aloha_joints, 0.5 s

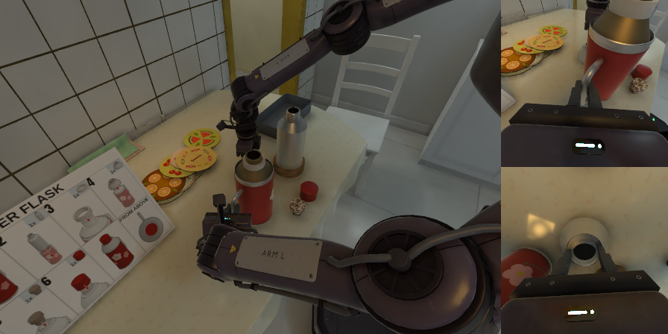R joints 64 8 -120 21 -52 18 -63, 584 -232 68, 0 0 -100, -1 -100 0, 51. L joints 49 18 -84 37 -30 41 -154, 570 17 127, 13 -87 -47, -99 -15 0, 11. Torso joints 910. Base. Camera 415 413 689, 17 -70 -70, -98 -20 -4
[0.859, 0.310, -1.458, 0.648, -0.527, 0.715, -2.695, 0.10, 1.118, 0.133, -2.090, 0.365, -0.910, 0.317, -1.094, 0.46, 0.910, 0.000, 0.000, 0.000]

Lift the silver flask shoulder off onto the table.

[0.858, 0.311, -1.457, 0.650, -0.524, 0.718, -2.697, 0.00, 1.114, 0.125, -2.097, 0.351, -0.909, 0.327, -1.094, 0.70, 0.910, 0.000, 0.000, 0.000]
